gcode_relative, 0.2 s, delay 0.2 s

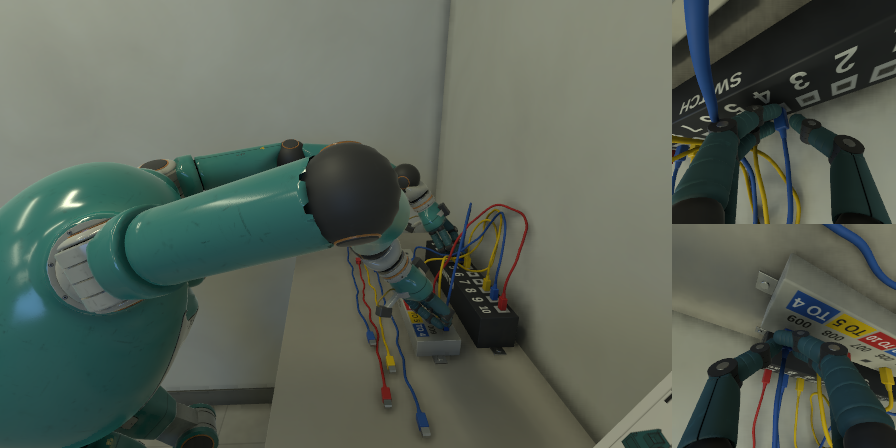R 605 -200 64, 63 -8 -78, -15 96 -22, 1, tips 0 -11 144, 12 -3 141, -12 17 148. L 788 12 93, 53 -30 -80, 68 71 18, 11, tips 0 15 144, 12 -11 145, -12 -17 147. Base. Camera 226 -723 479, 29 90 -33, 95 -31 -1

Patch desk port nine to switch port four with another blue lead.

T1 G91 G1 X0.0 Y0.0 Z0.0 A0.0 B0.0 C0.0 S16.8
T1 M100 (thumb) 0.0 -1.7 0.8
T1 M100 (index) 0.0 4.0 1.6
T1 M100 (middle) 0.0 -3.2 0.2
T2 G91 G1 X0.0 Y0.0 Z0.0 A0.0 B0.0 C0.0 S20.4
T2 M100 (index) 0.0 -2.1 1.3
